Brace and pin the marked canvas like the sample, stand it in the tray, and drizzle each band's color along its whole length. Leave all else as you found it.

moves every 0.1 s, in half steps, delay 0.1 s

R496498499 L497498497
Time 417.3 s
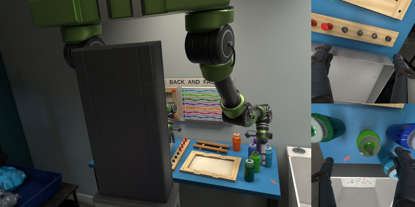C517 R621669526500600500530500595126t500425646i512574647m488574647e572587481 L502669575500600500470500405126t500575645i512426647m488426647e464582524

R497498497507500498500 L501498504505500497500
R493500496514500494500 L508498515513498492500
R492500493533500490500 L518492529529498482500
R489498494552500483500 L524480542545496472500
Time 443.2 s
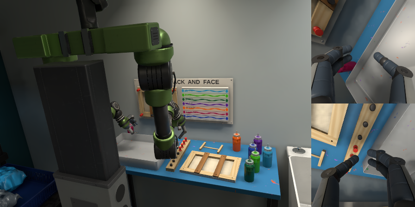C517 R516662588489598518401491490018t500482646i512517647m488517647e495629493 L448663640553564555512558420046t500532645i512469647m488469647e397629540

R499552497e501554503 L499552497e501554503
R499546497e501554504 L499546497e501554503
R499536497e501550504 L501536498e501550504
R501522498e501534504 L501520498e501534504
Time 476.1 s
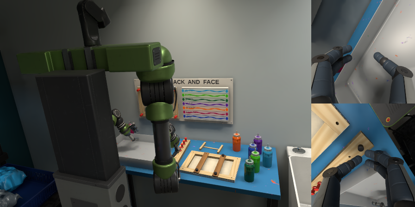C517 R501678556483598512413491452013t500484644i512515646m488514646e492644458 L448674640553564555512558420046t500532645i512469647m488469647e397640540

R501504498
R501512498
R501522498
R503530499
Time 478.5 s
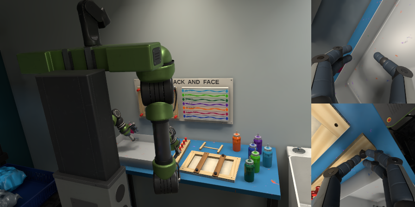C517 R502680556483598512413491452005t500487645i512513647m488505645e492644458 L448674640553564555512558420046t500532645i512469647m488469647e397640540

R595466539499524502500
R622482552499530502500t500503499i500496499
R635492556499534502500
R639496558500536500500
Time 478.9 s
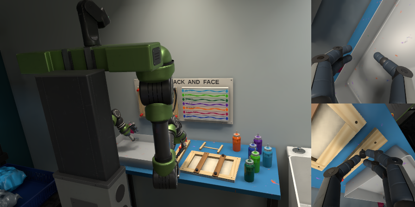C517 R517674563483598514407489464006t500486646i512513647m488507646e493644471 L447674640553564555512558420046t500532645i512469647m488469647e397640540

R641498558498538499500
R641496558498538499500
R639496558498536499500
R633496556500534500500t500504499i500494498m500499500
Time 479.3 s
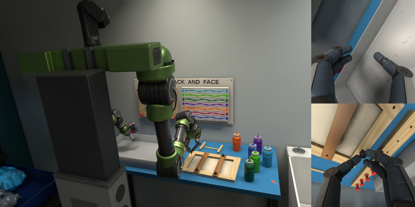C517 R541674573486598516402488485006t500487645i512513647m488507646e501642487 L448674640553564555512558420046t500532645i512469647m488469647e397640540

R612504544500528500500
R576514531500520500500
R539520515501512498500
R513514504
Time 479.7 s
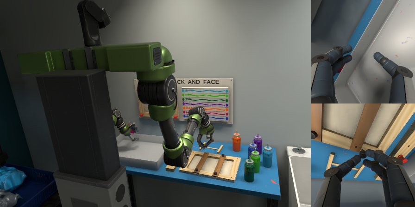C517 R558675581487598517401487500005t500487646i512513647m488506646e508638497 L448674640553564555512558420046t500532645i512469647m488469647e397640540

R503504499501502498500t500503499i500495498
hold
hold
hold
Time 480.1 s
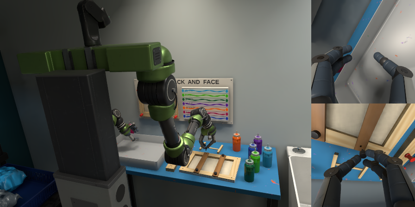C517 R559677581488598518401488502005t500487646i512513647m488506646e508638497 L448674640553564555512558420046t500532645i512469647m488469647e397640540

R500512500501500498500
R500522500501500496500
R500530500501500496500
R500528500501500496500
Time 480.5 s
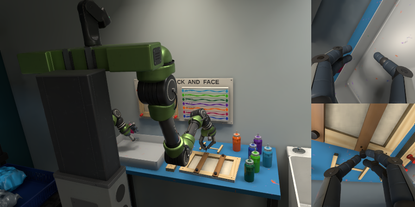C517 R560680582490598518401489502005t500487646i512513647m488506646e508638497 L448674640553564555512558420046t500532645i512469647m488469647e397640540

R500522500
R498518499
R498510499
R499506497
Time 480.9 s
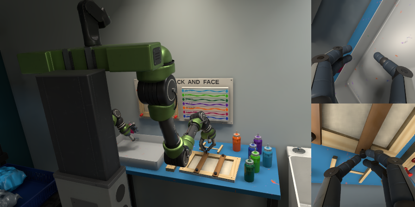C517 R560683582491598518400490502005t500487646i512513647m488506646e507638496 L448674640553564555512558420046t500532645i512469647m488469647e397640540

hold
hold
hold
R501502496503500505500t500507497i500491497m500496498
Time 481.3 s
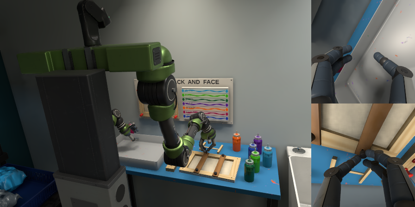C517 R560683582491598518400490502005t500487646i512513647m488506646e507638496 L448674640553564555512558420046t500532645i512469647m488469647e397640540

R502506494503500511500t500515493i500485494m500491495
R504514493503500516500t500523487i500478490m500484491
R504522493505500518500t500523487i500476489m500486492
R505526491505502518500t500520489i500474488
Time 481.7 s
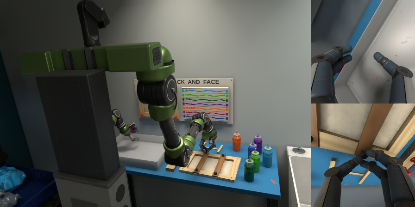C517 R560685581484597520401483501000t500492643i512515647m488498642e509638496 L447674640553564555512558420046t500532645i512469647m488469647e397640540

R504524493505502516500i500472486m500491495
R502522494t500517491
Rt500517492
hold
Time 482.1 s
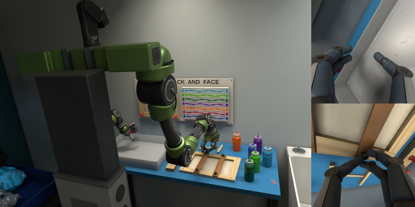C517 R560686581477595523403476502000t500493642i512516647m488498642e510638496 L447674640553564555512559420046t500532645i512469647m488469647e397640540

Rt500520489i500475489
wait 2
R499504497
R500496500t500515493i500480493m500493497
R500494500t500505498i500493498m500498499
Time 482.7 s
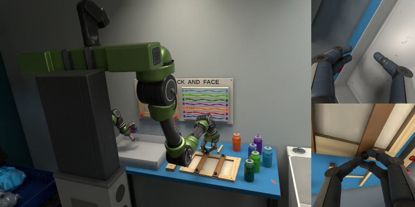C517 R560686581477595522403476502000t500493642i512516647m488497642e511638496 L447674640553564555512559420046t500532645i512469647m488469647e397640540

Rt500499500i500501500m500501500
R500496500t500498500i500502500m500502500
R497494501t500497500i500503500m500503500
R497484501500498500500t500497499i500504499m500504500
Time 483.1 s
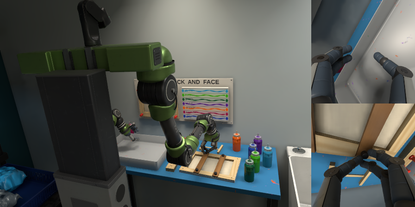C517 R561686582477595522403476502001t500490643i512518648m488499642e511638496 L448674640553564555512558420046t500532645i512469647m488469647e397640540

R494474498497496497500t500486501i500511499m500521503
R483472494492486487500t500478502i500516499m500529504
R470480490484476478500i500512500m500527504
R458488486478468470500t500487502m500518502
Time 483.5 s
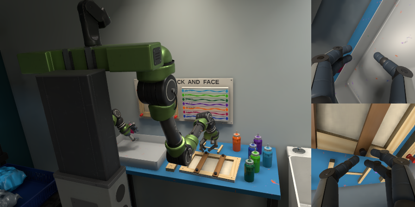C517 R559682581480596519402480498032t500475644i512530647m488519645e509638497 L448674640553564555512558420046t500532645i512469647m488469647e397640540

R454494485477464467500m500509501
R458500486478468470500
R466506489483474475500m500502500
R478516491488484484500
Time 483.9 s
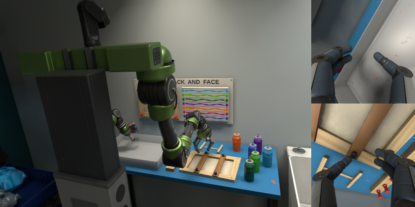C517 R553682579495600503402496481049t500467646i512533647m488532647e504639495 L448674640553564555512558420046t500532645i512469647m488469647e397640540

R488526492m500501500
R492532491
R493536489
R495534490
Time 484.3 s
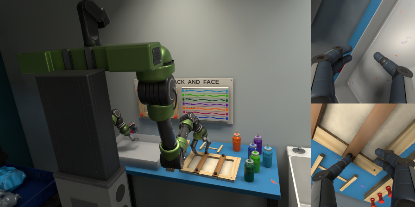C517 R551684578502600501403502476050t500466645i512533647m488532646e502640493 L447674640553564555512559420046t500532645i512469647m488469647e397640540

R497530491498500506500t500500501
R496528492
hold
hold
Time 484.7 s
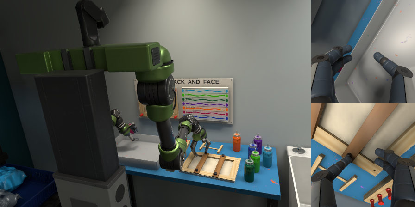C517 R550684578504600502403504475050t500466645i512533647m488532646e502640493 L447674640553564555512559420046t500532645i512469647m488469647e397640540

hold
R497508495t500500502
R497490501t500503501i500495499m500496500
R490472530500504513500t500511501i500487499m500488500
R480458567504506514500t500512500
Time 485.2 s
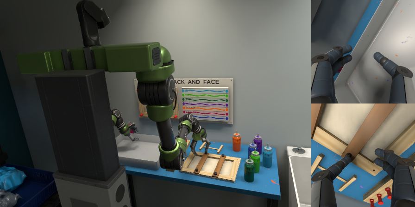C517 R550683579501600500403501476045t500468646i512529647m488529647e502640494 L448674640553564555512558420046t500532645i512469647m488469647e397640540

R467452609508510515500t500505500i500499500m500499500
R455458633510510516500t500508498i500494499m500494499
R448464647512512516500t500504500i500498500m500498500
R449468652514512515500t500510497i500492498m500492498
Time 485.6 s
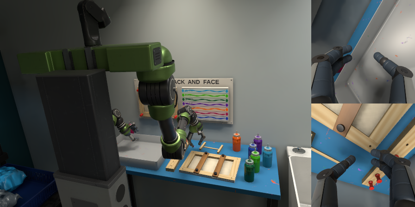C517 R543677599493600505402494481027t500478645i512522646m488522646e505632511 L448674640553564555512558420046t500532645i512469647m488469647e397640540

R450470650514512515500t500518494i500486496m500486496
R453474640514512515500t500503500i500498500m500497500
R463488608511510512500t500494503i500504502m500503502
R476504568t500489504i500507503
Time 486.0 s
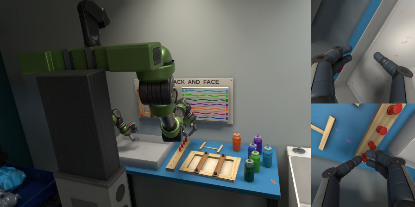C517 R535673624485598513402487487014t500485644i512516645m488515645e507619530 L448674640553564555512558420046t500532645i512469647m488469647e397640540

R488512530m500505501
hold
Ri500501500
R501498498502500501500
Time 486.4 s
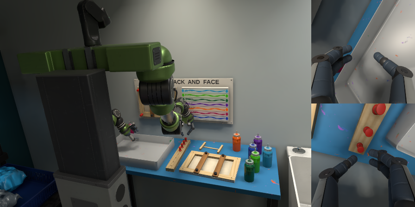C517 R534674628484598514402486488025t500479646i512520647m488520646e506616533 L448674640553564555512558420046t500532645i512469647m488469647e397640540

hold
hold
R501510498
R501522498
R501536498
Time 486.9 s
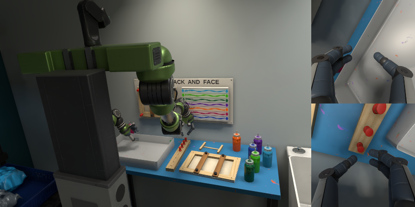C517 R534676628484598515402486488025t500479646i512520647m488520646e507616533 L447674640553564555512558420046t500532645i512469647m488469647e397640540

R501542498
R501540498
R501534498t500504500i500496500m500496500
R501522498t500505500i500495500
